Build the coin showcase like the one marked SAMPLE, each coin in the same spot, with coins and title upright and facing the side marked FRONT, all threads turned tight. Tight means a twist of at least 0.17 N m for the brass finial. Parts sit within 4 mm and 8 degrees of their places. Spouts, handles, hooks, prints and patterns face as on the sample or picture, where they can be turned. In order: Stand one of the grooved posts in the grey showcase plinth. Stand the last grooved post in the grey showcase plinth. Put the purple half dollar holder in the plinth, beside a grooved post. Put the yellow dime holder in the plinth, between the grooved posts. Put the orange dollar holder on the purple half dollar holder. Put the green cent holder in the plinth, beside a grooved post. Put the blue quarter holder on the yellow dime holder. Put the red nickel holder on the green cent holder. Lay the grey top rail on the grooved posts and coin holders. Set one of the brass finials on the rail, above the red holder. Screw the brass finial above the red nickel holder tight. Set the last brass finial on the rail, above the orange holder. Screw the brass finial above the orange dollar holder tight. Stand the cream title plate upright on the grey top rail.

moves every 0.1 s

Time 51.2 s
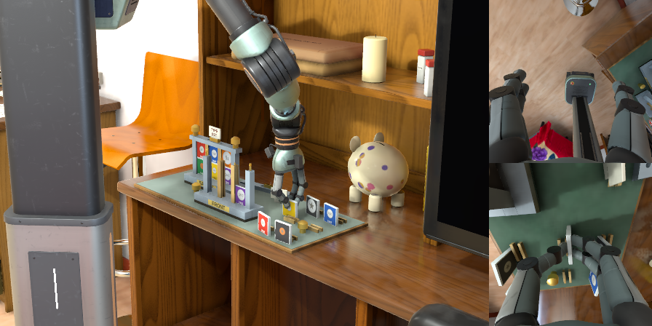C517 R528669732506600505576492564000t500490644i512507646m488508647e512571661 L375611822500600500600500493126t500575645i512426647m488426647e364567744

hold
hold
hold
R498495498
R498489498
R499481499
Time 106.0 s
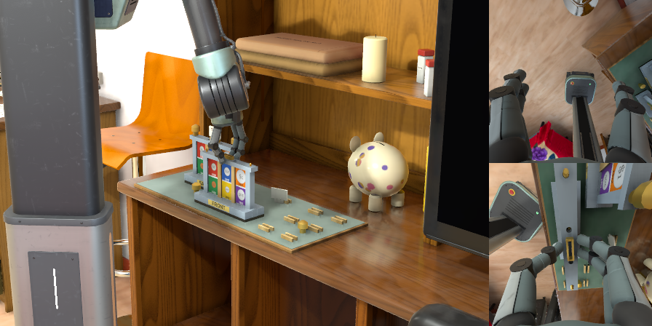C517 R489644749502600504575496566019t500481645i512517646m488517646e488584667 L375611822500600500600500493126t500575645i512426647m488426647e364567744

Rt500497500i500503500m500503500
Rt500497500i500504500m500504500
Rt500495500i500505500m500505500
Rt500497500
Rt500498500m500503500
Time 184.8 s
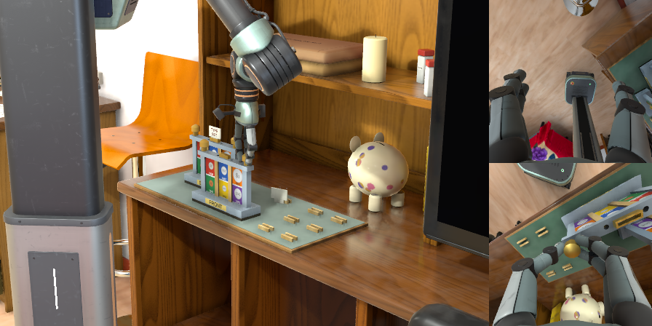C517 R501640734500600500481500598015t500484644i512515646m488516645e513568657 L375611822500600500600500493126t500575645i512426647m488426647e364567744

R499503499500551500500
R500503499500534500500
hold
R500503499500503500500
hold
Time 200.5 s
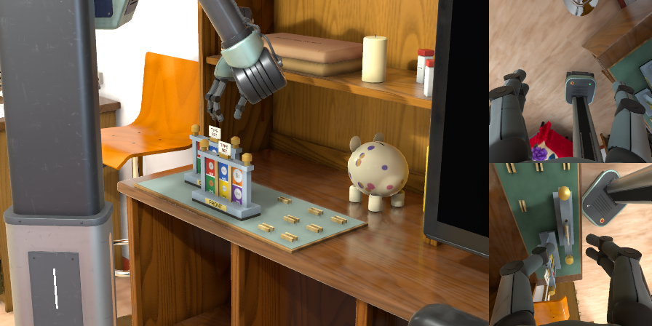C517 R489614749491599494423489437049t500467645i512532647m488532647e509576677 L375611822500600500600500493126t500575645i512426647m488426647e364567744

R506461490m500501500
R505467492
R504474493499500499500
R501484496
R499493498
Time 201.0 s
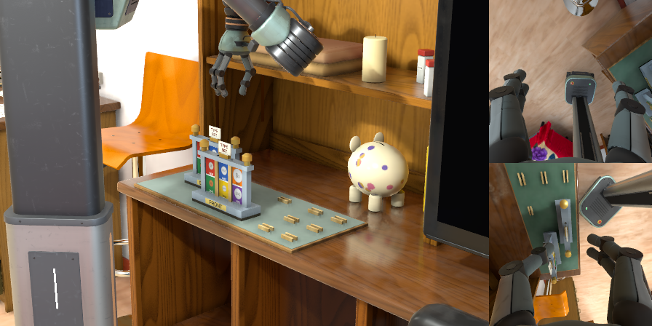C517 R492599746492599493423490437050t500466645i512533647m488533647e526563679 L375611822500600500600500493126t500575645i512426647m488426647e364567744

hold
hold
hold
hold
hold
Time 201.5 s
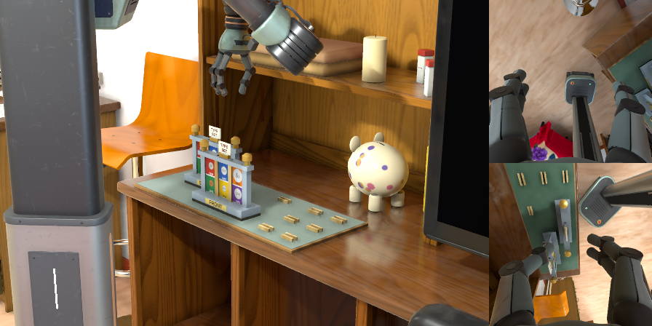C517 R492599746492599493423489437050t500466645i512533647m488533647e526562679 L375611822500600500600500493126t500575645i512426647m488426647e364567744

hold
hold
hold
hold
hold
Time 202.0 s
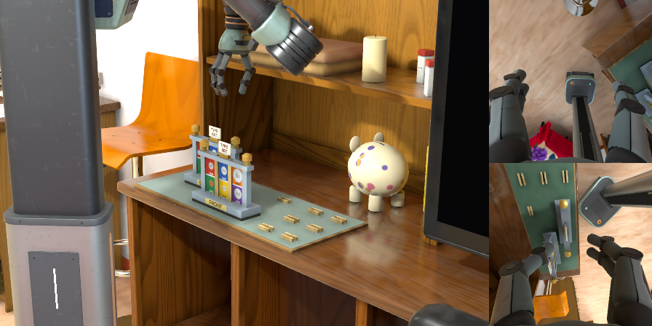C517 R492599746492599493423489437050t500466645i512533647m488533647e526562679 L375611822500600500600500493126t500575645i512426647m488426647e364567744

done
